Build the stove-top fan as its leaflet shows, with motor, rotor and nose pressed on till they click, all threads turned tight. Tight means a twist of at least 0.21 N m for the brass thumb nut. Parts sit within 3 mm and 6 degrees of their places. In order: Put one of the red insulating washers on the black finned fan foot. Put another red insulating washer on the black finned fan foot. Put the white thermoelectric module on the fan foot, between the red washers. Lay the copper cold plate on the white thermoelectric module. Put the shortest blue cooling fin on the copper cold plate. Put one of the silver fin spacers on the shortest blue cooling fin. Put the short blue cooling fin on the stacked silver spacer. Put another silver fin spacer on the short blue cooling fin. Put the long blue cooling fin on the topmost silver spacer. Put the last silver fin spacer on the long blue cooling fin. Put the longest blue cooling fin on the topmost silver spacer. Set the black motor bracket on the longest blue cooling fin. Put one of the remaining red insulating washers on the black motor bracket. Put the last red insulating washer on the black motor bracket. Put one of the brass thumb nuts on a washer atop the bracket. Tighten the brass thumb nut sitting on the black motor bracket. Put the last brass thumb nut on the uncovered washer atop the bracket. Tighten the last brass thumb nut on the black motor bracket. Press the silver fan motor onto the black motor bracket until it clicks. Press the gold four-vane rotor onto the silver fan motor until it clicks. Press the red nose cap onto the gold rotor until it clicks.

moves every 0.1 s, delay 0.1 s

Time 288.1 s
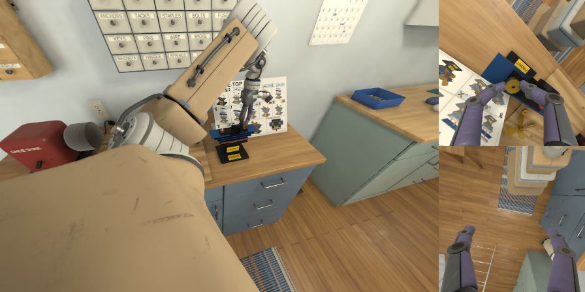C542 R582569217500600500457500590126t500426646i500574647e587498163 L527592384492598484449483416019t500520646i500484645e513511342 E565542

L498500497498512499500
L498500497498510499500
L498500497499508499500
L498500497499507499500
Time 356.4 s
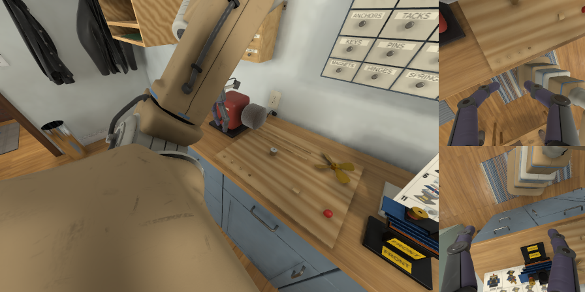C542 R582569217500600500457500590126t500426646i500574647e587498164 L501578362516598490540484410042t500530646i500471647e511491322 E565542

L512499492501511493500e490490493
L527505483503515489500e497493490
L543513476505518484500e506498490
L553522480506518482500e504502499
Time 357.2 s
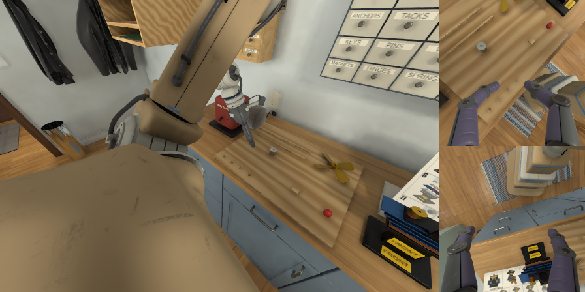C542 R582569217500600500457500590126t500426646i500574647e587498164 L531590355545588488496488401042t500530646i500471647e512494326 E565542

L535541538502507484500
L530540540502506485500
L526537538503505487500
L519527526504505490500
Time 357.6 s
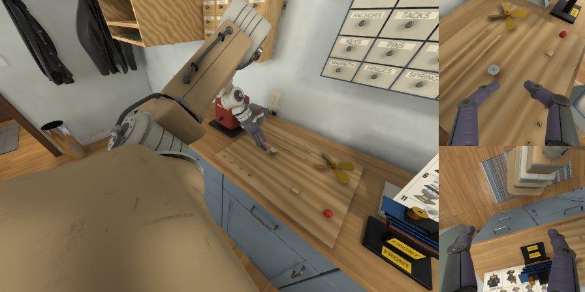C542 R582569217500600500457500590126t500426646i500574647e587498163 L548608370562576482481493402042t500530646i500471647e509515347 E565542

L512517514505504493500
L506509506504502496500
hold
hold
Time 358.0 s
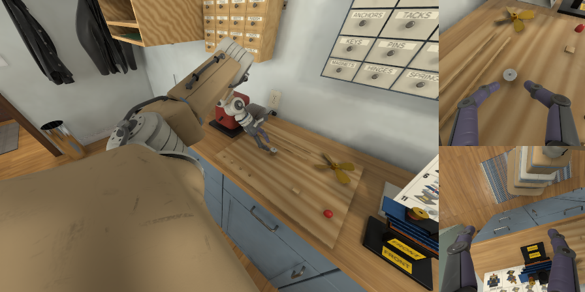C542 R582569217500600500457500590126t500426646i500574647e587498163 L555616377568571481474499403042t500530646i500471647e506528354 E565542

L498500499500500500500
hold
hold
hold
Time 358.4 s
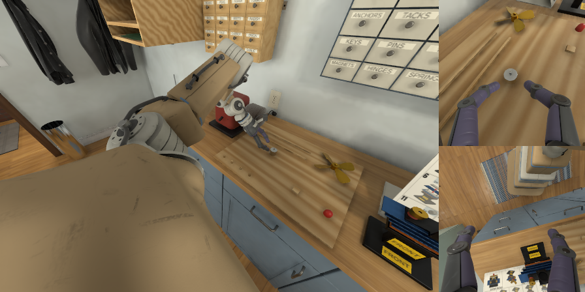C542 R582569217500600500457500590126t500426646i500574647e587498163 L555616378569570482474500403042t500530646i500471647e506528355 E565542

L506502497
L513505496
L516510496
L514514496e510512496
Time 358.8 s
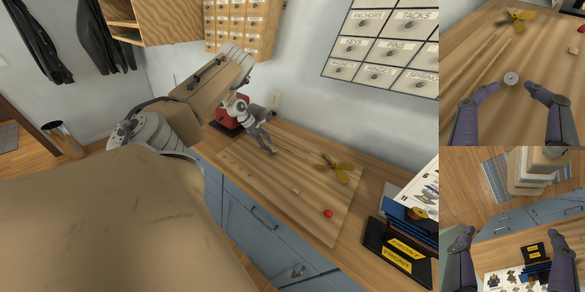C542 R582569217500600500457500590126t500426646i500574647e587498163 L559618377569570481474500403042t500530646i500471647e507529354 E565542

L510514497e510514496
L506512497e510512495
L503509498
L501506498
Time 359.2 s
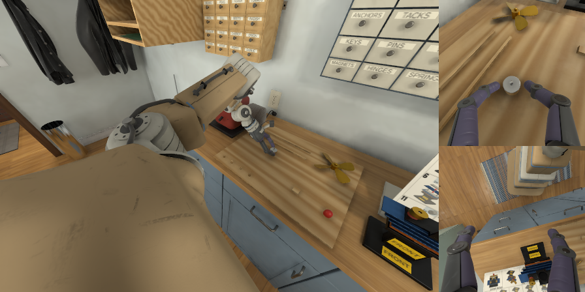C542 R582569217500600500457500590126t500426646i500574647e587498163 L562623376568571481474500403042t500530646i500471647e511536353 E565542

L500503498
hold
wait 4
Lt500495500i500506500
hold
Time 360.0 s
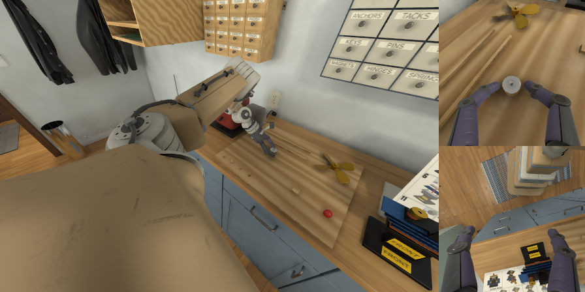C542 R582569217500600500457500590126t500426646i500574647e587498163 L563625376569570482474500403042t500530646i500471647e512537353 E565542

Lt500495500i500506500
Lt500495500i500506500
Lt500496500i500506500
Lt500498500i500501499
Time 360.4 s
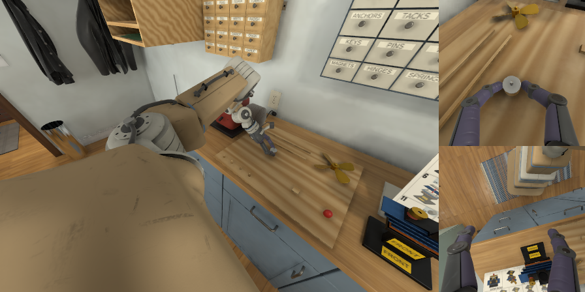C542 R582569217500600500457500590126t500426646i500574647e587498163 L563625376569570482474500403030t500524646i500477647e512537353 E565542

Lt500492497i500514495
Lt500483494i500526489
Lt500477490i500535483
hold
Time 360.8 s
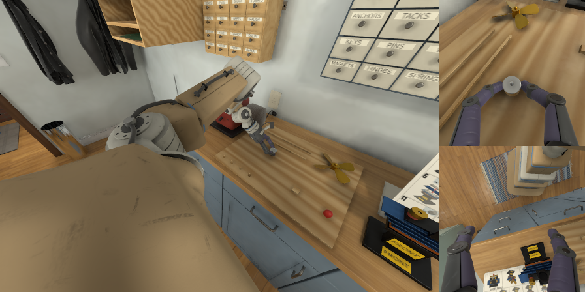C542 R582569217500600500457500590126t500426646i500574647e587498163 L563625376569570482474500403027t500522646i500479646e512537353 E565542

Lt500476490
Lt500477490
Li500534483
L500496499
L500491499
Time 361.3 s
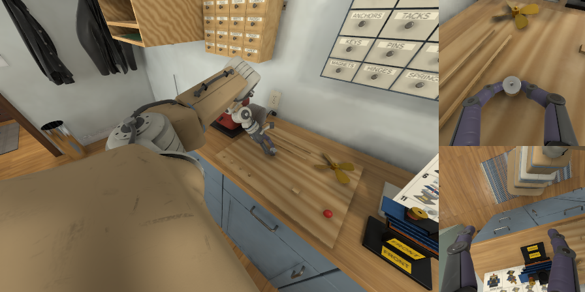C542 R582569217500600500457500590126t500426646i500574647e587498163 L563625376569570482474500403025t500521645i500479646e512537353 E565542

L499487498
L499484498500500501500
L499475498500500503500
L499469497499499503500
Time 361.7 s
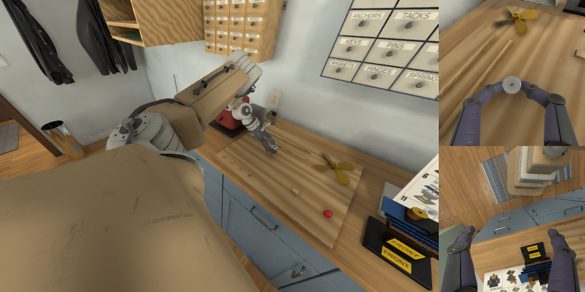C542 R582569217500600500457500590126t500426646i500574647e587498163 L563619376568571482474500403025t500521645i500479646e512533352 E565542

L499479498500500500500
L500493500501500498500
L500501500500500498500
hold
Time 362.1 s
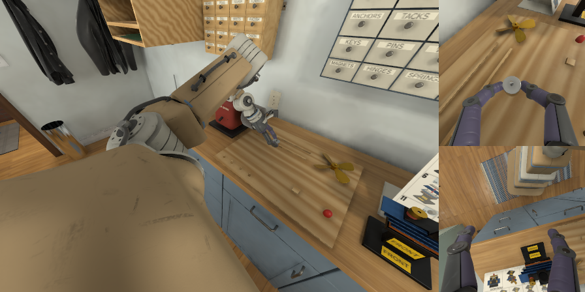C542 R582569217500600500457500590126t500426646i500574647e587498163 L563611377568572482475500403025t500521645i500479646e513526350 E565542

hold
hold
hold
R499498498 L499497498e504500498
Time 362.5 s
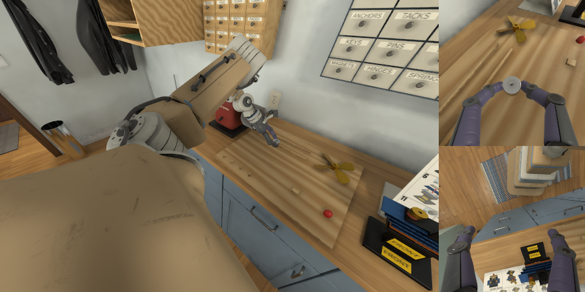C542 R582569217500600500457500590126t500426646i500574647e587498163 L563611376568571482475500403025t500521645i500479646e512526350 E565542

R499492498e498490501 L499491498e508498496
R499486498e498483501 L500485498e508493495
R499480498e498478501 L500479498e507488496
R499476499e497476502 L499475498e506483496
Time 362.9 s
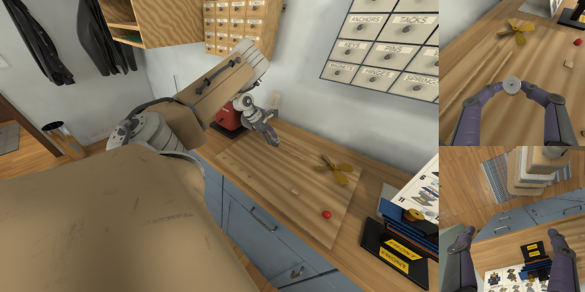C542 R582568217500600500457500591126t500426646i500574647e587497163 L563610376568571482475500403025t500521645i500479646e515528349 E565542

R499475499e497476502 L499474498e504481496
R499478498e498477502 L499477498e502481498
R499481498e499478501 L500480498e501481500
R499482498e499479501 L500481498e500480500
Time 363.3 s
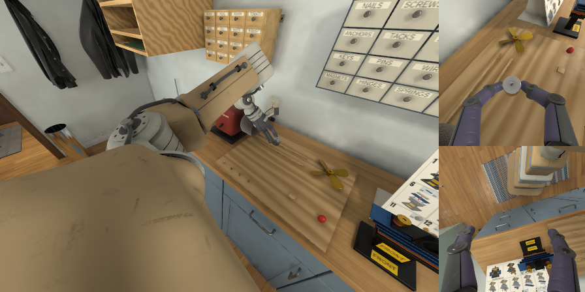C542 R582567217500600500457500590126t500426646i500574647e586497163 L563609377568571482475500403025t500521645i500479646e517530347 E565542

R499481499e499479502 L499480499e499479500
R499480499e499478502 L499479499e499479500
R499481498e499478501 L499479498e500479500
R499481498e499478501 L499479498e500479500
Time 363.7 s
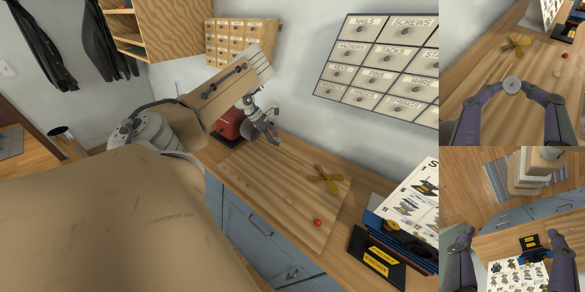C542 R582567217500600500457500590126t500426646i500574647e586497163 L564609377568571482475500403025t500521645i500479646e517530347 E565542

R499480498e499479501 L499479498e500479500
R499482498e500480502 L499481498e499480500
R499482498e500479502 L500481498e499479500
R499481498e499479502 L499480498e500480500
